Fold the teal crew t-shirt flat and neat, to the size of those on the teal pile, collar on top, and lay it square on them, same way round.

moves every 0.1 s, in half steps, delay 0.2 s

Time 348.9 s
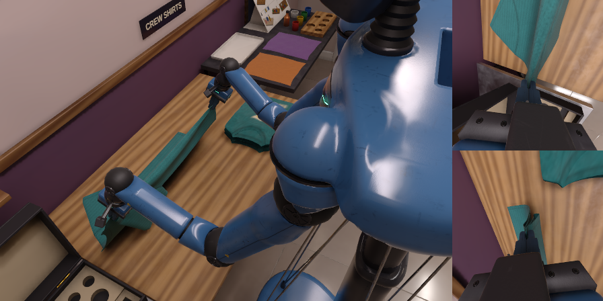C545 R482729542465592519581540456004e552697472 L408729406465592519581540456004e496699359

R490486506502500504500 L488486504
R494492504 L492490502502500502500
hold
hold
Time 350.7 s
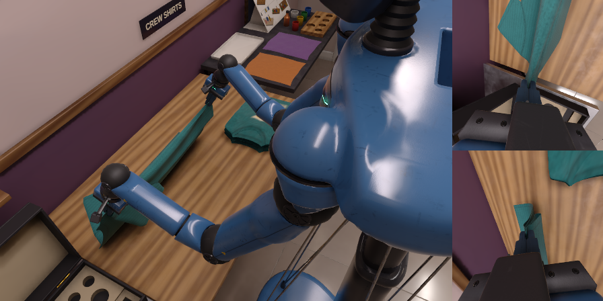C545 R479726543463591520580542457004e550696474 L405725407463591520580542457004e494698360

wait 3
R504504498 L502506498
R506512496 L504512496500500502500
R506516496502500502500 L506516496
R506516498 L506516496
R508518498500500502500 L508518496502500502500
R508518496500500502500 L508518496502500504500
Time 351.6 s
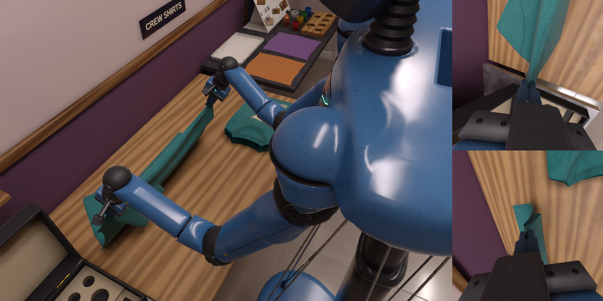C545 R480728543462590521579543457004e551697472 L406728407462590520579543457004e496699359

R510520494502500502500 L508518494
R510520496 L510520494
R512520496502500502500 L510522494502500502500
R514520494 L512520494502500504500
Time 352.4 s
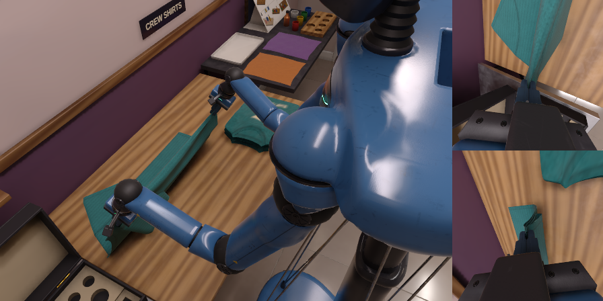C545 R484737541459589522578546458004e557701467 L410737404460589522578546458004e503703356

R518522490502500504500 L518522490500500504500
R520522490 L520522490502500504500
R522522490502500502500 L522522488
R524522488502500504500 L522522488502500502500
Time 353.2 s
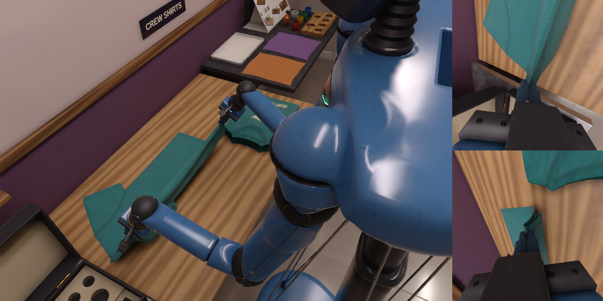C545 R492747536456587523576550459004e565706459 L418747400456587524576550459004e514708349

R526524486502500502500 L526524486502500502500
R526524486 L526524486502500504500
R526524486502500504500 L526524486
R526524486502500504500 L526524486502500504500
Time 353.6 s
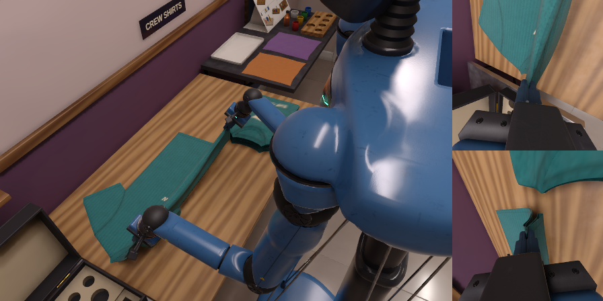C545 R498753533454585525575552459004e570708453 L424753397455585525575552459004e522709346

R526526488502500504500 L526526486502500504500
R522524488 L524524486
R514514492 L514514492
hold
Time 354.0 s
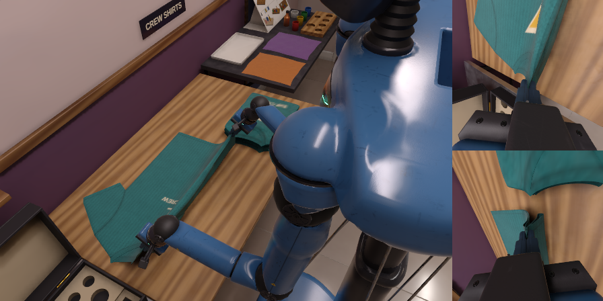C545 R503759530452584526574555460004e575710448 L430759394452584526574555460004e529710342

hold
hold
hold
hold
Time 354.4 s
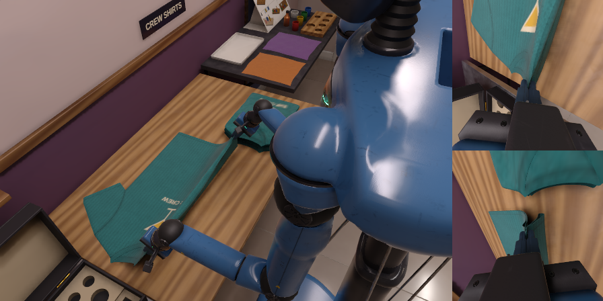C545 R505761529452584526573555460004e576710446 L432760393452584526574555460004e531711341

hold
R502500500
hold
hold
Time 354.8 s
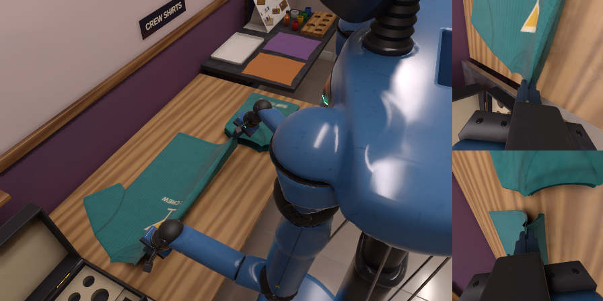C545 R505761529452584526573555460004e576710446 L432760393452584526574555460004e531711341

R510510494502500502500 L510512494502500502500
R522522488502500504500 L520522488502500504500
R526528486502500504500 L526526484502500504500
R524526488 L526526486502500504500
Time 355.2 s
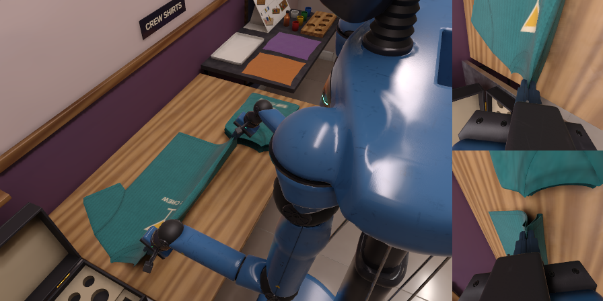C545 R506762529451583526573555460004e577710445 L432762393452583527573555460004e532711340

R524528486502500502500 L526528486502500504500
R524528488502500504500 L524528488502500504500
R524526488502500504500 L522528488
R524524488 L524526486502498504500
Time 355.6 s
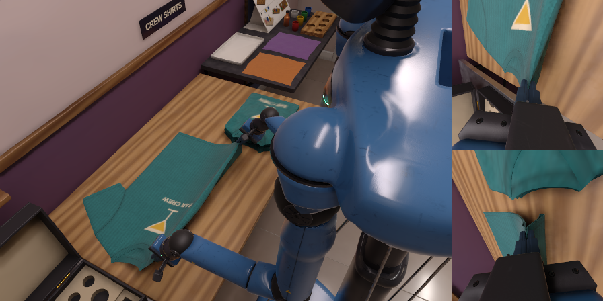C545 R511768526449582527572558461004e580711440 L438768389449582528572558461004e538711337

R524524486502500502500 L524524486
R524522488502502504500 L524522486502500504500
R524522488 L524520488
R524520488502500502500 L524520486500500502500
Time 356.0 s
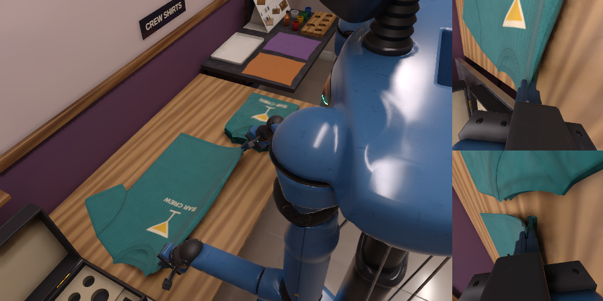C545 R517774523447580528571560462004e582711436 L443774387447580528571560462004e544710334

R524516488 L524516488502500504500
R524516486502500502500 L524516486
R526514486502500504500 L524514486
R526512486 L524512486500500502500
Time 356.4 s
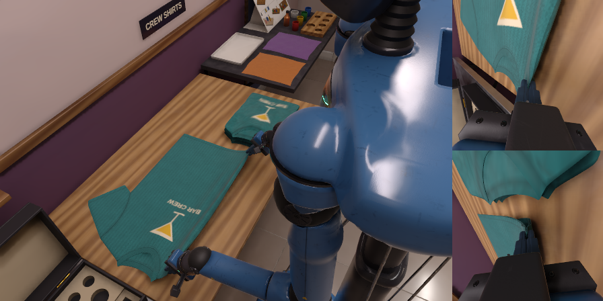C545 R522778520446579529569562462004e584711432 L448778384446578530569562463004e549710332

R524512488 L524510486
R524510488 L526510488
R524510486 L524510488502500502500
R524508488 L524508486
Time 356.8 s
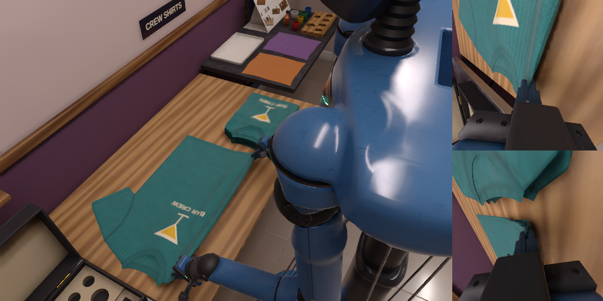C545 R527781517444578530568563463004e585710428 L454781381445578530568563463004e553708330

R520506490502500502500 L524508486
R514506492 L522506488
R508504496
L502500498
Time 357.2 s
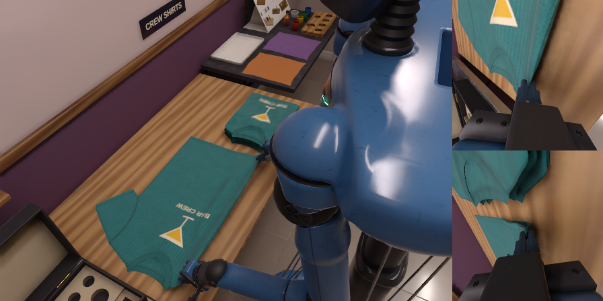C545 R532783514444577530568564463004e586710425 L459783378444577531568564463004e558707327

hold
hold
hold
R502498500
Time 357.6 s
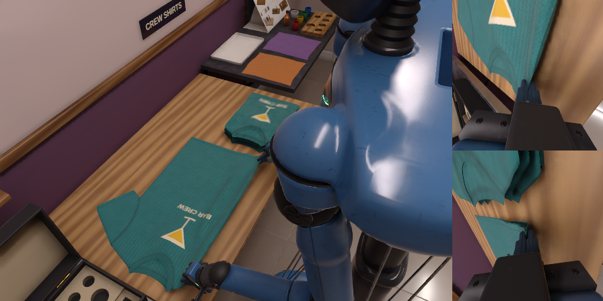C545 R533784514444577530568564463004e586710424 L461784377444577531568564463004e559707327

hold
hold
hold
R500502500498500498500 L502502500
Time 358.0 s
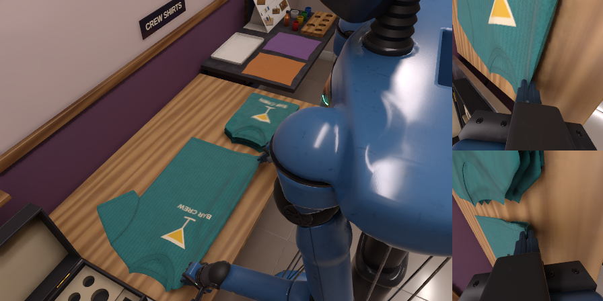C545 R533784514444577530568564463004e586710424 L461784377444577530568564463004e559707327

R502504498498500496500 L502506498498500498500
R504506498498500494500 L504506498496500494500
R504508498498500494500 L504506498496500494500
R504508498498500496500 L504506498498500496500
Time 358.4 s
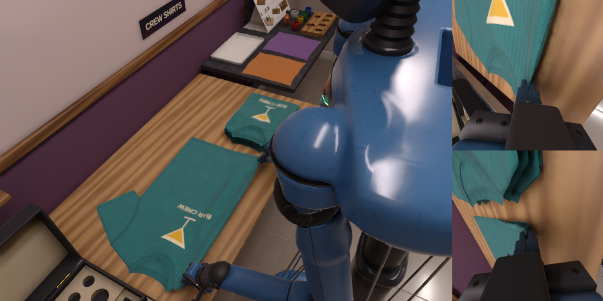C545 R534784514445578530569562463004e586710424 L461785377445578530569562463004e559707327

R504506498498500496500 L502506498498500496500
R502502500498500496500
hold
hold
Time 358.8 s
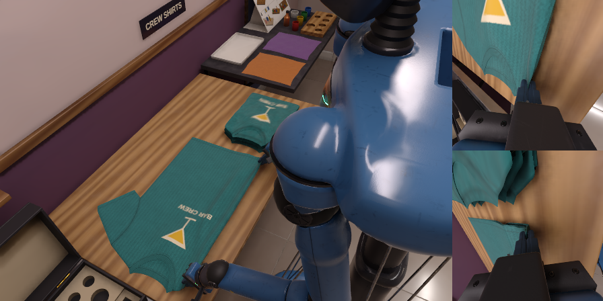C545 R534786513448581528571559462004e586710425 L462786377448581528571559461004e558707327

hold
hold
R500500500500500500520 L500500500500500500519
hold
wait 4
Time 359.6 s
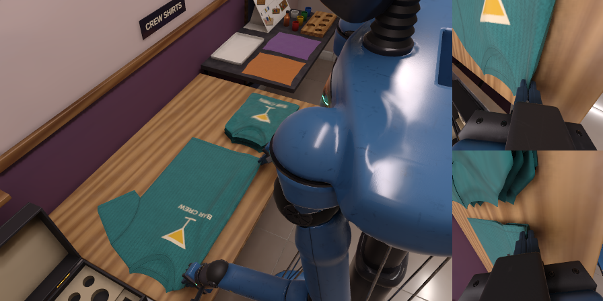C545 R534786513449581528571558462006e586710425 L462786377448581528571559461013e558707327

hold
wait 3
R502498498 L502498498500500498500
R506498496498500496500 L506498496498500494500
R510498496496500492500 L508498496496500492500
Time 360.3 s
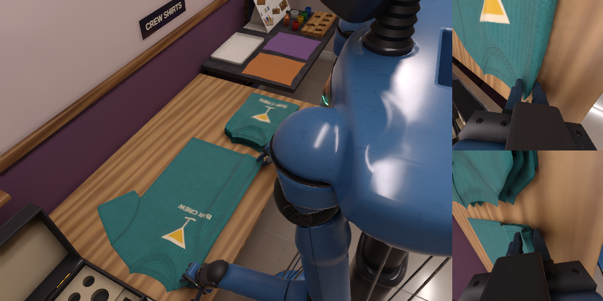C545 R534786513449581528571558462024e586710425 L462786377448581528571559461023e558707327

R510498494494500492500 L510496496494500492500
R510496494494500490500 L512496494494500490500
R510494494494500488500 L512494494494500490500
R510494494494500488500 L510492494494500488500
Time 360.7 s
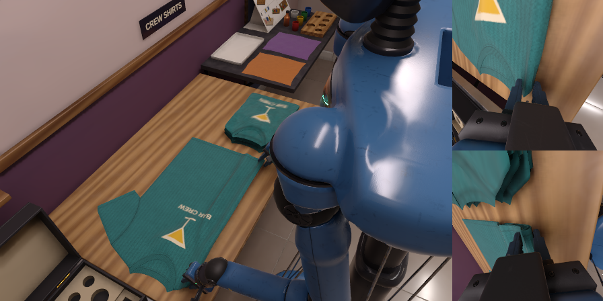C545 R536785512453585525574553460024e586710425 L464785376453585525574553459023e558707327

R510492494494500488500 L510492494494500486500
R510490494492500488500 L508490496494500488500
R510486496492500488500 L508488496492500488500
R508484496494500488500 L508484496492500488500
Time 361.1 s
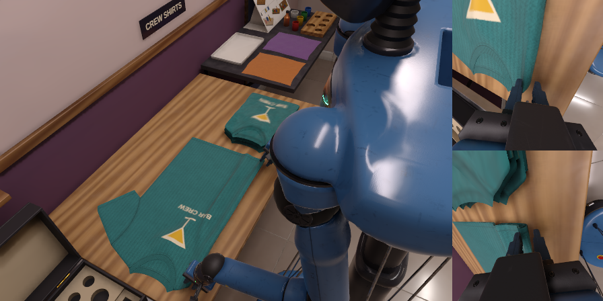C545 R539784511461590521579544457024e586710425 L466784374461590521579544457023e557707328

R506482496494500488500 L508482496494500488500
R506480498494500488500 L506480496494500488500
R504478498494500488500 L504478498494500488500
R502478500494500490500 L502478500496500490500
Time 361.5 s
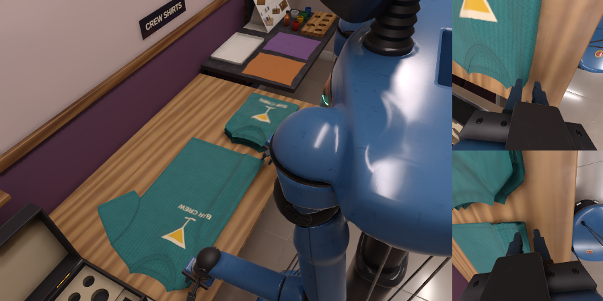C545 R540780510470594516583534455024e586710427 L468780373470594516582534455023e556708328

R498478502496500492500 L498480500496500492500
R496478502496500492500 L496478502496500492500
R494478502496500494500 L494478504496500492500
R494478504496500494500 L494480504496500494500
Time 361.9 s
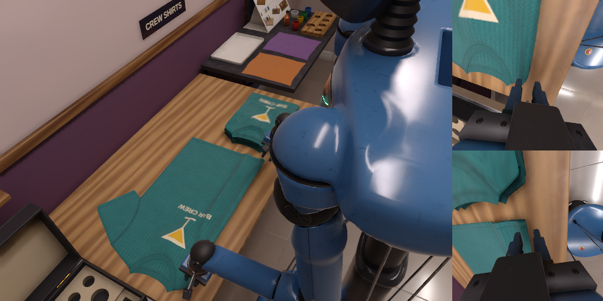C545 R541775510477596513585527454024e585710429 L468775373476596513585527454023e553709330

R492480504496500494500 L492480504496500494500
R492482504496500494500 L492480504498500494500
R492482504 L492482504498500494500
R492484504498500496500 L492484504
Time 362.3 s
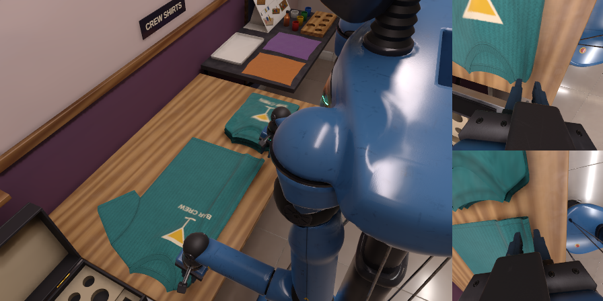C545 R539771511482598510586521453024e584711432 L466771374481598510586521453023e549709332

R492486504498500496500 L492486504498500496500
R494488502498500496500 L494488504
hold
R500500500
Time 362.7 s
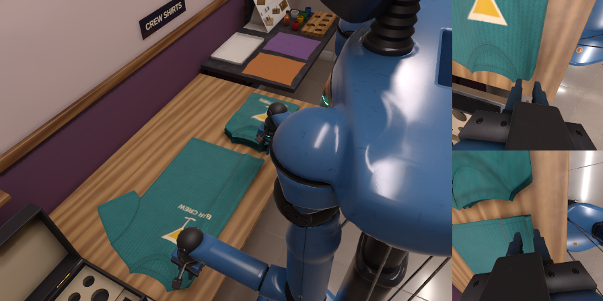C545 R537767512485598509586518453024e583711435 L464767375484598509587518453023e545710334

hold
hold
L500500498
R498500496 L498500494 B500498500
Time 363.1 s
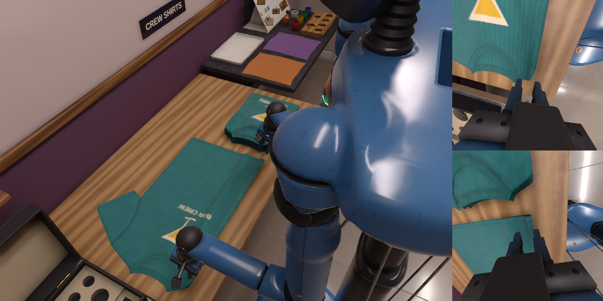C545 R537767512485599508587517453024e582711436 L464767375485598509587518453023e545710334

R496500490 L498500490 B501496499
R496500488 L498500488 B501494499
R494500486 L496500486 B501493499
R492500482500498502500 L496498482498500500500 B502491499
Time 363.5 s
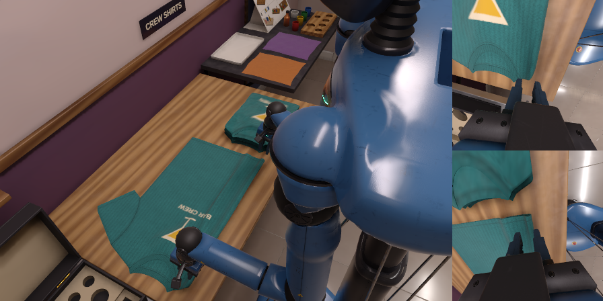C545 R537767511485599508586517453024e583711436 L464767375485598509587518453023e545710335

R492500478 L496498476 B503489499
R492500476 L494500474500498500500 B502488498
R490500474 L492500472 B502487498
R490500472 L492498470 B503486498
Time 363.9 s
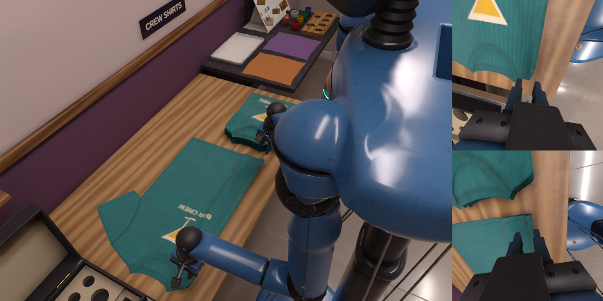C545 R537767511485598508587518453024e586711437 L464767375485598508587517453023e547710339

R488500470500498500500 L494498468 B503485498
R488500470 L492500468 B503485498
R488500470 L492500466 B503485498
R488500468 L492500466498498500500 B503485498
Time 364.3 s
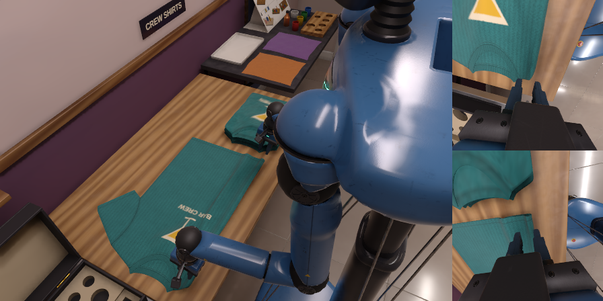C545 R537767512485598509587518453024e590710440 L464767375485598509587518453023e550710346

R488498470 L492500468 B503485498
R490498472 L492500470 B503485498
R490500472498498500500 L494500470 B502486498
R492500474 L494500474 B502488498
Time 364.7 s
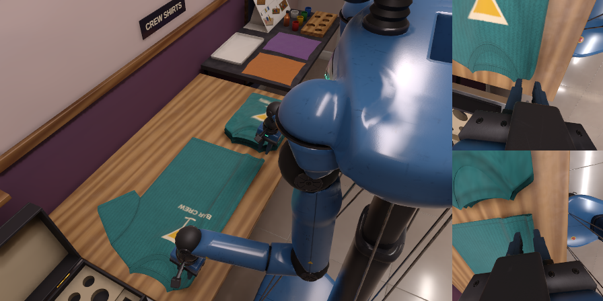C545 R537767512485598509586518453024e595710444 L464767375485599508587517453023e551710354

R492500478 L494498476500498500500 B502490498
R492500480 L494498478 B502491499
R494498482 L496500482 B501492499
R496498486 L498500486 B501494499
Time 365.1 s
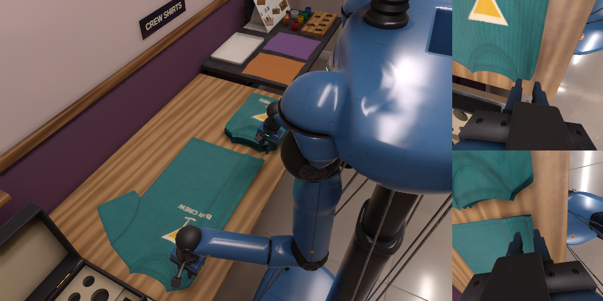C545 R537767512485599508587517453024e600710448 L464767375485599508587517453023e552710361

R498500492 L498500492 B501496499
R498500496
hold
L500500498
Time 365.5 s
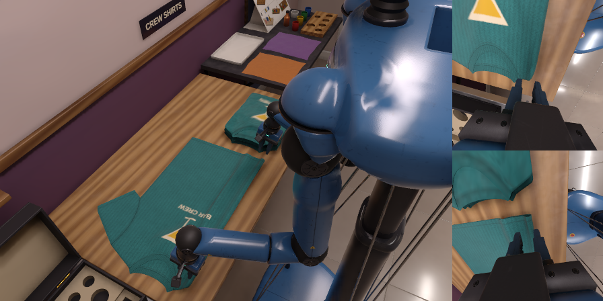C545 R537767512485599508586517453024e602709450 L464767375485599508587517453023e553710364

hold
hold
hold
R490498506500500500534 L490496506500500500535
